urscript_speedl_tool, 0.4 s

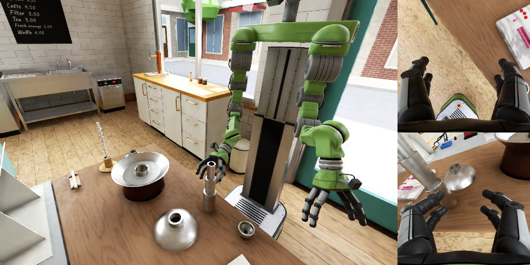R 42 553 639, -55 42 -72, -68 28 68, 70, tips 18 -43 147, 18 43 147, -18 43 147, -18 -43 147. L 408 474 363, 2 87 -50, -100 0 -4, 126, tips 18 74 147, 18 -74 147, -18 -74 147, -18 74 147. Base. Camera 642, 0 46 89, 100 -1 0

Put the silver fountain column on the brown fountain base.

speedl(in_tool([0.034, -0.111, 0.018, 0.27, 0.47, -0.46]), a=5) # right
rq_move(113) # right
set_thumb([0.000, 0.000, 0.000]) # right
set_index([0.000, 0.000, 0.000]) # right
set_middle([0.000, 0.000, 0.000]) # right
set_ring([0.000, 0.000, 0.000]) # right
speedl(in_tool([0.000, 0.000, 0.000, 0.00, 0.00, 0.00]), a=5) # left
rq_move(0) # left
set_thumb([0.000, 0.000, 0.000]) # left
set_index([0.000, 0.000, 0.000]) # left
set_middle([0.000, 0.000, 0.000]) # left
set_ring([0.000, 0.000, 0.000]) # left
set_base([0.000, 0.000, 0.000])
